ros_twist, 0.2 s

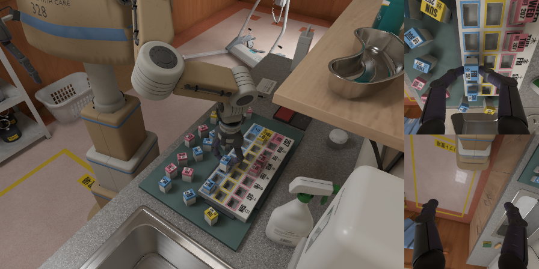R 284 -12 1274, 0 0 -100, 0 100 0, 126, tips 0 -74 146, 0 74 147. L 137 547 993, -1 -1 -100, 23 97 -1, 21, tips 0 19 145, 0 -18 147. Base. Camera 671 660 1640, -67 -25 -70, -35 94 1

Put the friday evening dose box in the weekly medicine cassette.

right_twist: {linear: {x: 0.000, y: 0.002, z: 0.000}, angular: {x: 0.00, y: 0.00, z: 0.00}}
right_gripper: {position: 0.126}
right_thumb: {thumb_x: 0.000, thumb_y: 0.000, thumb_z: 0.000}
right_index: {index_x: 0.000, index_y: 0.000, index_z: 0.000}
left_twist: {linear: {x: 0.000, y: 0.002, z: -0.050}, angular: {x: 0.00, y: 0.00, z: 0.00}}
left_gripper: {position: 0.006}
left_thumb: {thumb_x: 0.000, thumb_y: 0.000, thumb_z: 0.000}
left_index: {index_x: 0.000, index_y: 0.000, index_z: 0.000}
cmd_vel: {linear: {x: 0.000, y: 0.000}, angular: {z: 0.00}}
